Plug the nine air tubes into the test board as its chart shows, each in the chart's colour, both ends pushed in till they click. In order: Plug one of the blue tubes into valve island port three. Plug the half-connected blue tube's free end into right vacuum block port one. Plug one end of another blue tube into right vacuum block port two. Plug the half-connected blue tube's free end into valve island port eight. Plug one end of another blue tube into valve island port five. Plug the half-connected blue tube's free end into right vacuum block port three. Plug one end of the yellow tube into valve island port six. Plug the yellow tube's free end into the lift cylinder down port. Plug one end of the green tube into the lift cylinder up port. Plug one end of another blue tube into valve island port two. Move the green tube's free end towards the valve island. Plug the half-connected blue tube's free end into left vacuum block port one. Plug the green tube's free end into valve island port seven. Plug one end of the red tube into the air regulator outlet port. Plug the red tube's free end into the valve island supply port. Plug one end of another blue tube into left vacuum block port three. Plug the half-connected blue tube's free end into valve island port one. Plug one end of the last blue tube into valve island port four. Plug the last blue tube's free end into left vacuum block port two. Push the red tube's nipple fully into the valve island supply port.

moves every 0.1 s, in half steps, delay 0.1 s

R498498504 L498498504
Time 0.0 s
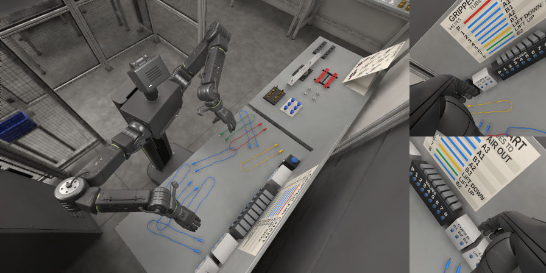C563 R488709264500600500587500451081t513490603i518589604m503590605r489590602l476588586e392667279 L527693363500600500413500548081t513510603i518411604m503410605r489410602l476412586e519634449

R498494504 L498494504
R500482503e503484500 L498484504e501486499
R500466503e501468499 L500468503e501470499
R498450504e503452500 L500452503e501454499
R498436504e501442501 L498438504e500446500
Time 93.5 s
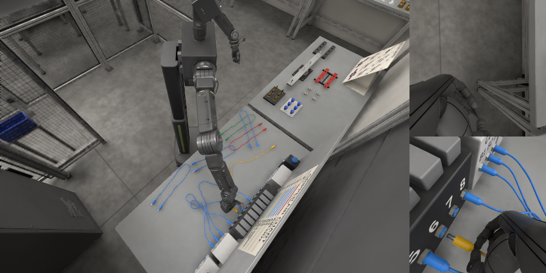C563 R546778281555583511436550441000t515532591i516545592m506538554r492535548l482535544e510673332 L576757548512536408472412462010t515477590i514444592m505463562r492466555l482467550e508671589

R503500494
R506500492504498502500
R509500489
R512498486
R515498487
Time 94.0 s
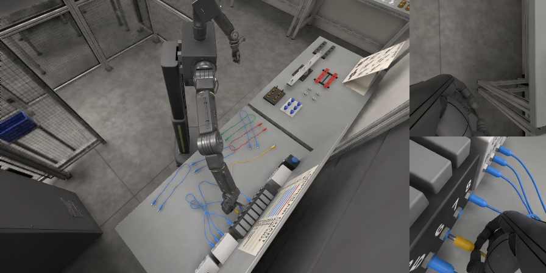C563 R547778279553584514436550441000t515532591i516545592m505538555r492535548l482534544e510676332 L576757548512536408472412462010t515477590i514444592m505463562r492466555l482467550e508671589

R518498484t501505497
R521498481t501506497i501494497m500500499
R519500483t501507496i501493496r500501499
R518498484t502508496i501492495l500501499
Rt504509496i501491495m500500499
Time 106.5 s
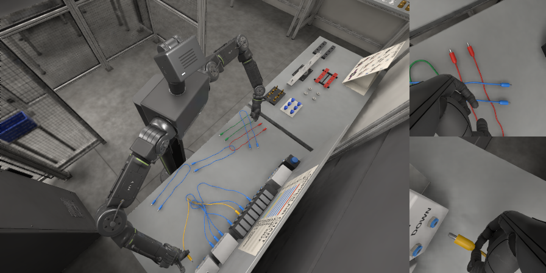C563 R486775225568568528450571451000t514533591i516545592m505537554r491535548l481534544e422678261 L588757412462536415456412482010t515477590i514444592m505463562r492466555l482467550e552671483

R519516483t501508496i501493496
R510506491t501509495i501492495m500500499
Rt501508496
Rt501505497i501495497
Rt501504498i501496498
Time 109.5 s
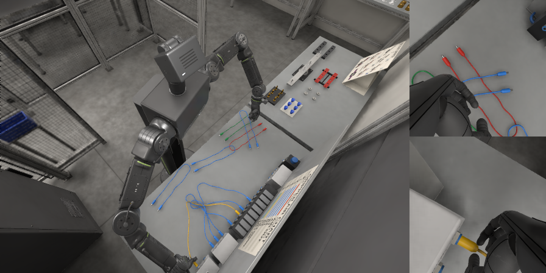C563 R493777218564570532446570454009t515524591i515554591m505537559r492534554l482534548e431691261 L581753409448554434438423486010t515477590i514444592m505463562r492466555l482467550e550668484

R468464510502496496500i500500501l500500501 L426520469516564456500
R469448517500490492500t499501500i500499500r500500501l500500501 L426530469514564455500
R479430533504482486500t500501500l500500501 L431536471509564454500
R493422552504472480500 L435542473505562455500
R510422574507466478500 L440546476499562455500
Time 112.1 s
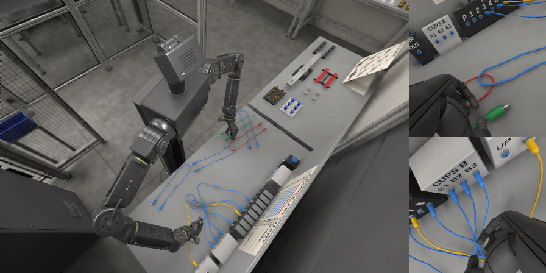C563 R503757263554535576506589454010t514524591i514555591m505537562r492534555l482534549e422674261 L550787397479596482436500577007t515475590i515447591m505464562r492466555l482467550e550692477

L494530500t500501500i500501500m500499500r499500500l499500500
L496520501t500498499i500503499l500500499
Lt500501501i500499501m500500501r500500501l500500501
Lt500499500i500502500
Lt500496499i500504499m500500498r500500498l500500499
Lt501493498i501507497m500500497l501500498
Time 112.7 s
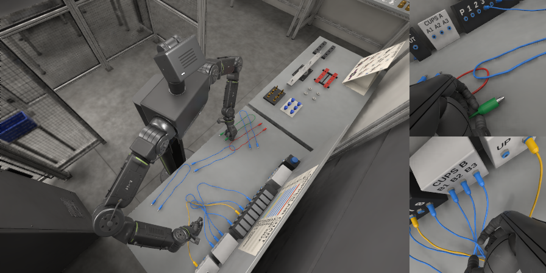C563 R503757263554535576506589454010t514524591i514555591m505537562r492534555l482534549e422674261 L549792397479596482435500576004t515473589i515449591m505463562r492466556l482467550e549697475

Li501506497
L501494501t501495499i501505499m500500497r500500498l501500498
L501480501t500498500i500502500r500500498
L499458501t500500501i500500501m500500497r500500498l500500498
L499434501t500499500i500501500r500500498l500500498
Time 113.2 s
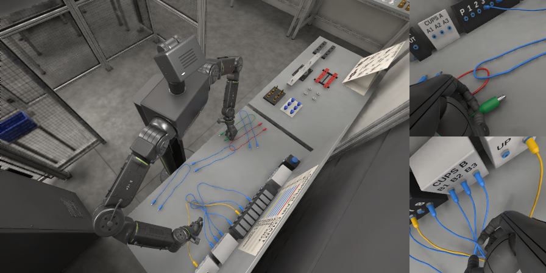C563 R503757263554535576506589454010t514524591i514555591m505537562r492534555l482534549e422674261 L550791397479596482435500576000t515468588i516454590m506463558r492466552l483467547e549696475

L497416503m500500498r500500498
L499406501t500498500i500503500m500499498r500499498l500499498
L499418501t500497499i501503499
L499448501t500496498i501504498m500499498r500499498
Lt500494498i501505498l500499499
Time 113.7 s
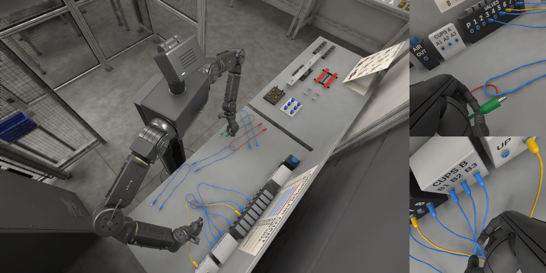C563 R503757263554535576506589454010t514524591i514555591m505537562r492534555l482534549e422674261 L550776397479596482435500576000t515468589i516455591m506462554r492466549l482466544e551685480

Lt500495498r500499498l500499499
Lt500498499i500502499
Lt500497499i500503499r500499500
Lm500501501
L500494500501496501500l500500501
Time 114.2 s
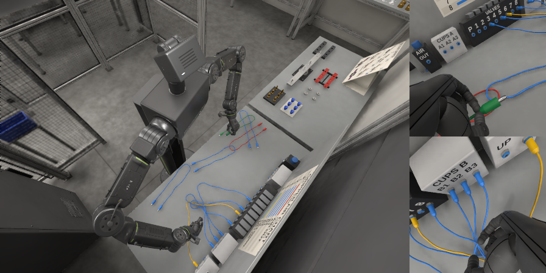C563 R503757263554535576506589454010t514524591i514555591m505537562r492534555l482534549e422674261 L550773397479596482435500576000t515468590i516455591m506462553r492465547l482465543e551683480

L512476492504478504500r500500501
L525456480508458509500m500500501
L543448467512442513500l501501500
L555450456513432518500t500496498i501504498
L565460449513428520500t500495497i501505497m500500499r500500499l500500499e538534455
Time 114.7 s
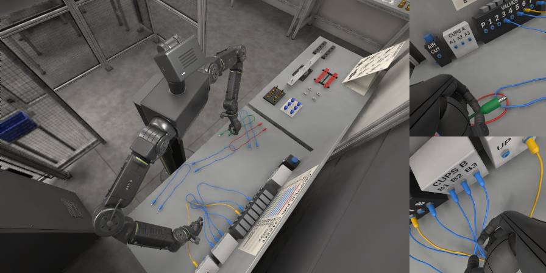C563 R503757263554535576506589454010t514524591i514555591m505537562r492534555l482534549e422674261 L553768394479596482422495563000t515468590i516455591m506463555r492464549l482465544e552683480

L571470444512426522500t500494497i501506497
L577482442510426523500t500493497m500499498
L578490440507426523500t501492496i502507496r500499499
L580498439505426523500i502508496
L578504440502426523500
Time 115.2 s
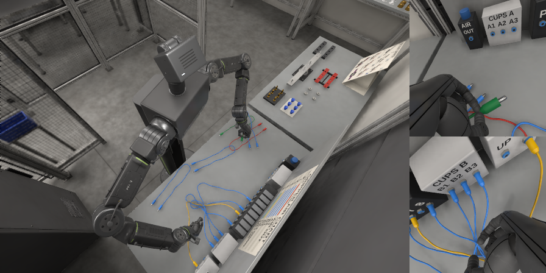C563 R503757263554536576506589454010t514524591i514555591m505537562r492534555l482534549e422674260 L568762383474594477404477515000t515467590i516455591m506462553r492464548l481465543e560691469

L574514444502428523500
L563520451499432520500t500491496i496506496e524540425
L543518467499452514500
Li497507496
Li499508495
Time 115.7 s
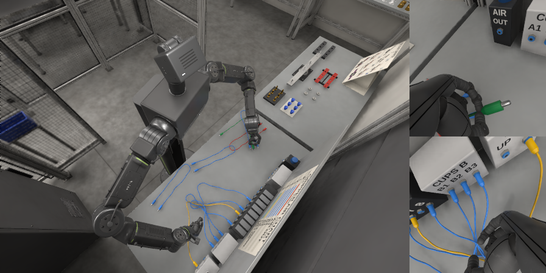C563 R503757263554536576506589454010t514524591i514555591m505537562r492534555l482534549e422674260 L582765371473590465412462470000t515467590i518455592m506462553r492464547l481465543e565700454

L501500501t501494497i499506497
Lt499496498i496504498
Lm500501501
Lr500501501l501500501
Lm500500502 B500500499
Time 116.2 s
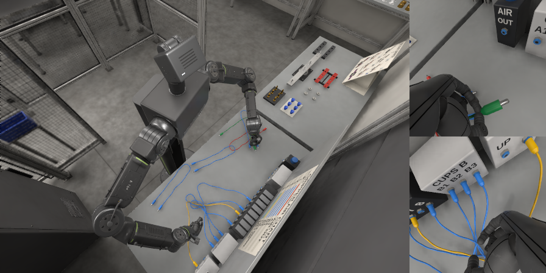C563 R503757263554535576506589454010t514524591i514555591m505537562r492534555l482534549e422674260 L583765371474590464414461466000t513467591i516455592m506462553r492464547l481465543e566701452

Lm500500501 B499497493
B496491483
B494485471
B492480460
B489475450
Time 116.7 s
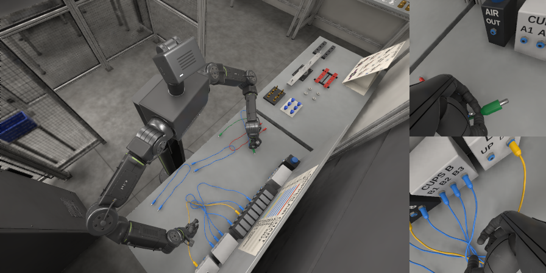C563 R495757260558536573504589454010t514524591i514555591m505537562r492534555l482534549e413674260 L580766363472589465413461471000t513467591i516455592m506463554r492465548l482465544e566701445

B487471442
B485467434
B484464428
B483463424
B482462422
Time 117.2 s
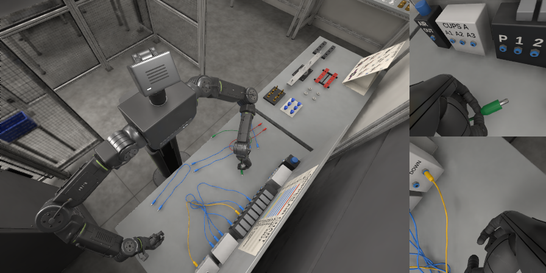C563 R451757246573536558493589454010t514524591i514555591m505537562r492534555l482534549e371674266 L557765328465589472408461491000t513467591i516455592m506463554r492465548l482465544e562701411

B482461422
B482462423
B483464426
B484466431
R504496504 B486469437
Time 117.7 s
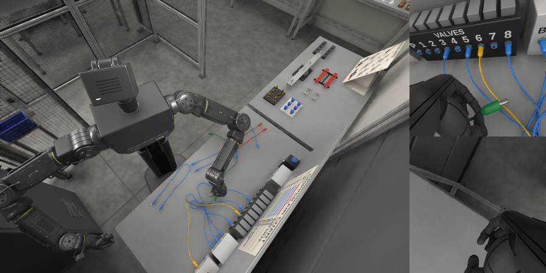C563 R392757244587535535481589458010t514524591i514555591m505537562r492534555l482534549e322674286 L517765292459590484409462518000t513467591i516455592m506463554r492465548l482465544e547701371

B488473445
B491477455
B493482465
B495488476
B497494488
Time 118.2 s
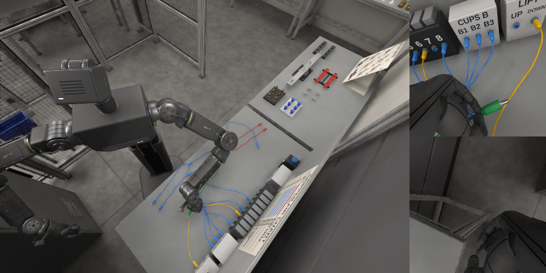C563 R354757253592535518473589462010t514524591i514555591m505537562r492534555l482534549e294674307 L486765275457590492414462535000t513467591i516455592m506463554r492465548l482465544e531701347

hold
hold
hold
hold
hold
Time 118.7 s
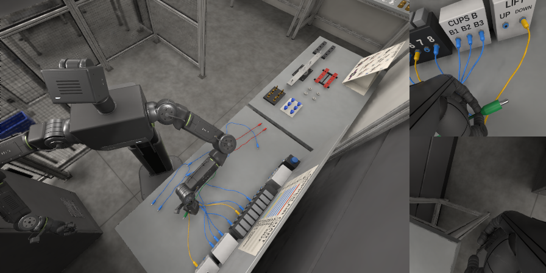C563 R351757254592536516472589463010t514524591i514555591m505537562r492534555l482534549e291674310 L484765274456590493415461537000t513467591i516455592m506463554r492465548l482465544e528701345

hold
hold
hold
L503496500501496501500
L502482485503480506500e500488479
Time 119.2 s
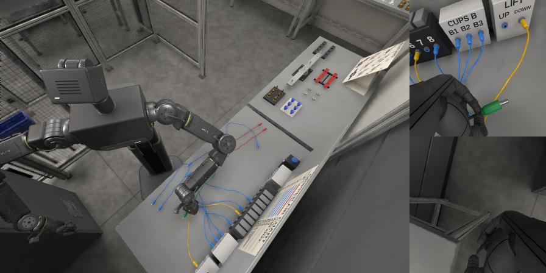C563 R350757254592535516472589463010t514524591i514555591m505537562r492534555l482534549e291674310 L483765274456590493415462537000t513467591i516455592m506463554r492465548l482465544e528701345

L503466468505460512500e501476459
L504468445506444516500e495470437
L505478428506436519500i501505497e487470426
L508496417505432520500t502494497i501506497e474486426
L510510413502430523500t502493496i501507496m500500499r499499499l500500499e465504435
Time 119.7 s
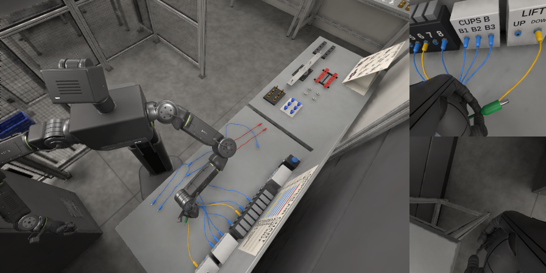C563 R350757254592535516472589463010t514524591i514555591m505537562r492534555l482534549e291674310 L484761266452586483412454512000t513467591i516455592m506463554r492465548l482465544e528697336

L511524414500428524500
L513534416499428523500t502492495i502508495
L515540419496428522500t502491495i502509495
L518546422495428521500
L522548429492432518500r500500499
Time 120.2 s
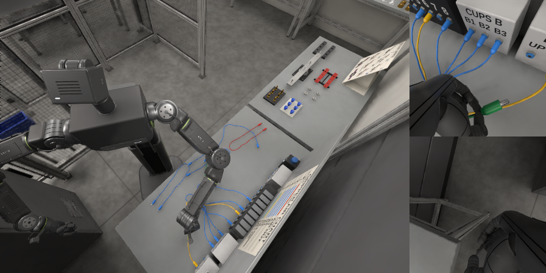C563 R351757254592535516472589463010t514524591i514555591m505537562r492534555l482534549e291674310 L486765247453579460426440469000t514467591i516455592m506463553r491464547l482465543e519700324

L524548437491438517500m500499499
L527542449491450514500
L528536459492462510500
L530530465494476505500
L530524470497486503500
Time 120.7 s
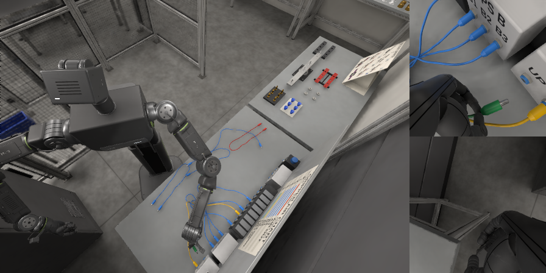C563 R350757254592535516472589463010t514524591i514555591m505537562r492534555l482534549e291674310 L491774233465571439451431447000t513467591i516455592m506462552r491464547l482465543e509706318

L525514480
hold
hold
Lt502493496i501506496
Lt502496498i501504498m500500501
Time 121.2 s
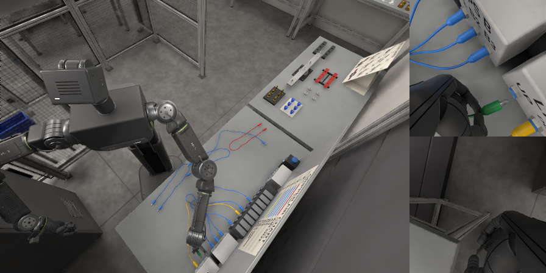C563 R350757254592535516472589463010t514524591i514555591m505537562r492534555l482534549e291674310 L495778229468570437455430445000t513467591i516455592m506462552r491464547l482465543e505706314

Lm500501501r500500501
Lm500501502l500500501
hold
L501500501500498500500
L503498500501492501500
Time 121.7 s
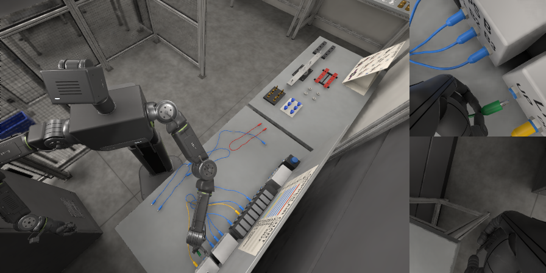C563 R350757254592535516472589463010t514524591i514555591m505537562r492534555l482534549e291674310 L495778229468570436455430445000t514467591i516455592m506463554r491464548l482465544e505706314

L504498499504486504500r500501501
L507498496505482506500
L509498495505484506500
L512498492
L515496489
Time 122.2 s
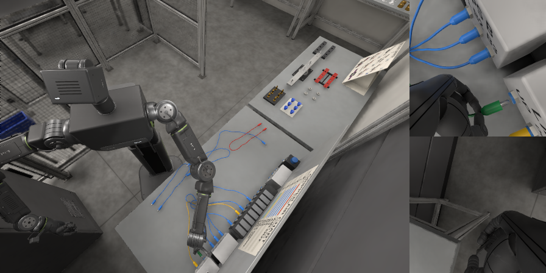C563 R350757254592535516472589463010t514524591i514555591m505537562r492534555l482534549e291674310 L496778228472571436462430439000t514467591i516455592m506463554r491465549l482465544e503706312

L516496488
L518498487t501495497
L521498484t502494497i501506497r500499499
L524500481t502493496i501507496m500500499l500500499
hold
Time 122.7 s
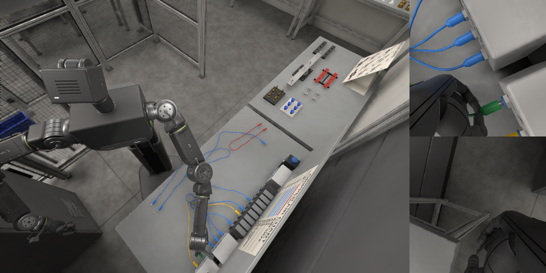C563 R350757254592535516472589463010t514524591i514555591m505537562r492534555l482534549e291674310 L498778226472572436464430438000t513467591i516455592m506463554r491465549l482465544e499705309

L519498488t504492496i502509495r500500499
Lt506492496i502510494
Lt506492496m500499499
hold
hold
